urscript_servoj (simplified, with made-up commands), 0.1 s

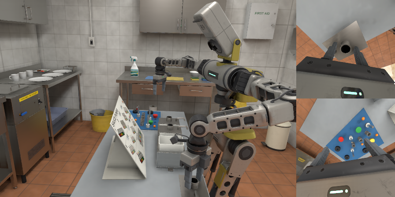R joints 121 92 -116 125 -88 95 -105, 311 -380 232, 0 0 -100, 67 74 0, 110. L joints 103 85 -120 104 -93 73 -39, 361 446 126, 0 0 -100, -84 -54 0, 53. Torso joints 466. Base. Camera 629 1033 607, -16 -94 -29, -99 16 2
right: servoj([2.1092, 1.6117, -2.0163, 2.1846, -1.5376, 1.6575, -1.8243])
right: rq_move(0)
left: servoj([1.8006, 1.4808, -2.0981, 1.8122, -1.6225, 1.2792, -0.6720])
left: rq_move(132)
set_torso([0.466])
set_base([0.000, 0.000, 0.0000])

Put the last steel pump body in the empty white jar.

left: servoj([1.7831, 1.4754, -2.1044, 1.8068, -1.6280, 1.2537, -0.6700])
